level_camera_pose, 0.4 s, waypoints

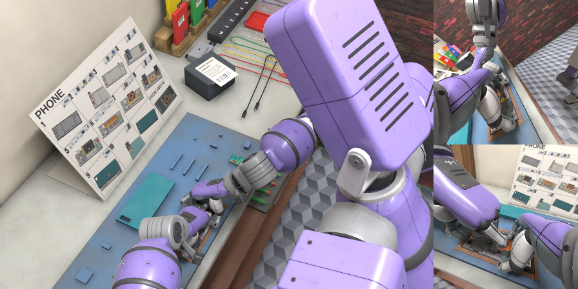R -45 1036 590, -21 91 -37, -88 -1 47, 16, tips 17 25 106, 17 69 107, 7 43 74, -10 41 66. L -50 1017 526, 0 100 0, -46 0 -89, 24, tips 16 -20 107, 17 -74 108, 6 -43 74, -10 -40 66. Base. Camera 1057, 0 78 63, 100 0 0
R489759397479591463412499547016t500500500i500500500m500500500r500500500 L488754381500600500454500411024t500500500i500500500m500500500r500500500 B500500500

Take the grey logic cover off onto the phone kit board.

R489762397480591463412499547017t500500499m500500499 L487759382500600500454500411024r500500499
